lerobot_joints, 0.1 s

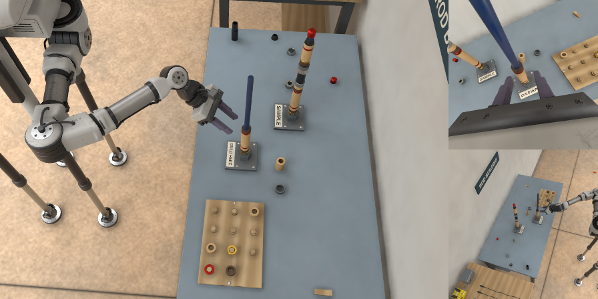R joints 92 92 -90 133 -132 66 68, 717 -195 205, 71 -21 -67, -28 -96 0, 44. Torso joints 589. Base. Camera 715 -889 1267, -1 49 -87, 100 3 0
{"j1.pos": 91.5, "j2.pos": 92.0, "j3.pos": -89.7, "j4.pos": 133.0, "j5.pos": -131.6, "j6.pos": 65.9, "j7.pos": 67.9, "grip.pos": 40, "t1.pos": 588.8, "forward.pos": 0.0, "left.pos": 0.0, "turn_left.pos": 0.0}

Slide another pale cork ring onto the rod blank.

{"j1.pos": 96.1, "j2.pos": 90.9, "j3.pos": -92.5, "j4.pos": 127.2, "j5.pos": -127.3, "j6.pos": 53.8, "j7.pos": 53.6, "grip.pos": 40, "t1.pos": 588.8, "forward.pos": 0.0, "left.pos": -0.1, "turn_left.pos": 0.0}
